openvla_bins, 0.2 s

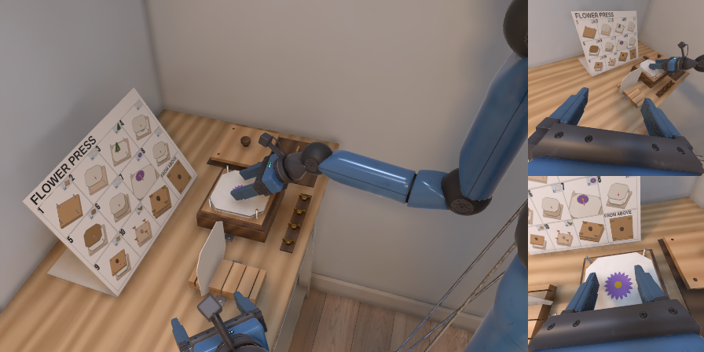R -56 21 1225, -79 27 56, 26 -67 69, 64. L -85 218 761, -38 -17 91, 89 -32 32, 94. Base. Camera 1757, 0 -72 -69

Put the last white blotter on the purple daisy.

125 114 106 128 115 112 66 128 128 128 128 128 128 255 128 128 128
